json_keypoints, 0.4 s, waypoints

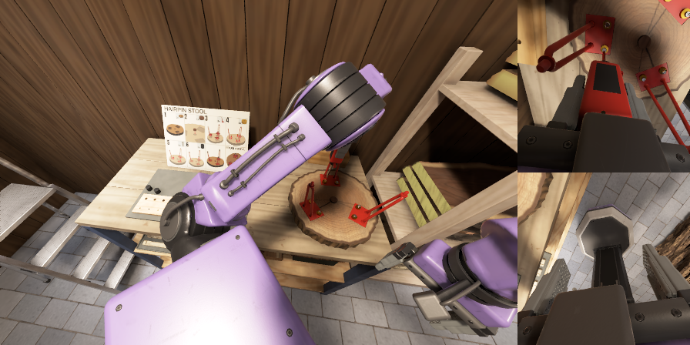R 357 -43 277, 0 0 -100, 0 -100 0, 94. L 598 317 239, 0 0 -100, -69 -72 0, 46. Base. Head 58 49. Camera 92 67 665, 35 56 -75, 85 -53 0
{"right": {"points": [356.6, -43.3, 396.9, 356.7, 13.7, 276.9, 356.5, -100.3, 276.9]}, "left": {"points": [598.2, 317.6, 359.2, 575.5, 293.4, 239.3, 621.1, 341.2, 239.2]}, "base": [0.0, 0.0, 0.000], "head": [1.013, 0.854]}

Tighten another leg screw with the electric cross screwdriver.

{"right": {"points": [356.6, -43.8, 397.1, 356.8, 13.3, 277.1, 356.6, -100.7, 277.1]}, "left": {"points": [597.3, 315.8, 345.2, 578.1, 295.2, 225.3, 616.4, 336.1, 225.2]}, "base": [0.0, 0.0, 0.001]}
